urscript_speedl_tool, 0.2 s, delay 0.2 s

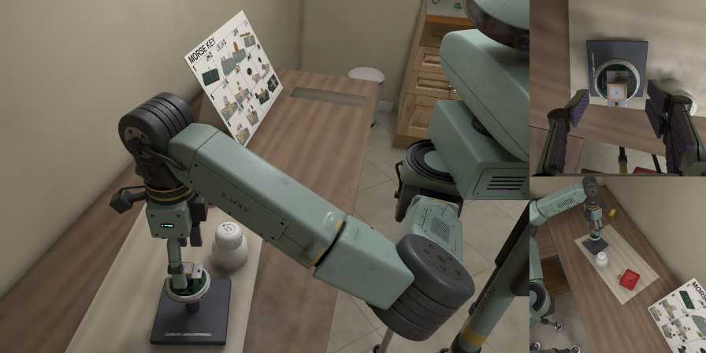R -128 501 404, 0 100 0, 0 0 100, 72. Base. Camera 664, 0 63 77, 100 0 0

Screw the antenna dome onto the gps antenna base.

speedl(in_tool([-0.091, 0.171, -0.007, 0.00, 0.01, -0.67]), a=5)
rq_move(102)
set_base([0.000, 0.000, 0.00])
